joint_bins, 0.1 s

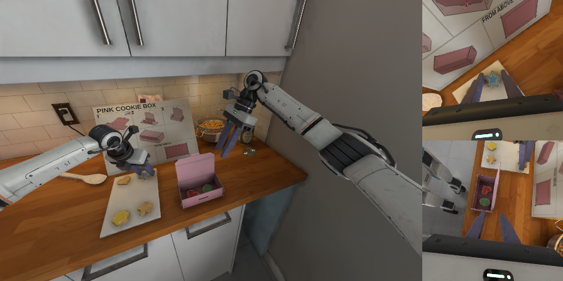R joints 83 29 -55 62 -88 104 -63, 570 -160 150, -5 42 -91, 99 13 0, 40. L joints 79 29 -78 73 -111 71 24, 662 150 25, 39 -14 -91, -34 -94 0, 49. Torso joints 376. Base. Camera 158 -21 458, 83 -20 -52, -23 -97 0

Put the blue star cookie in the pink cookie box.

128 128 128 128 128 128 128 79 131 130 129 136 127 133 137 78 128 128 128 128
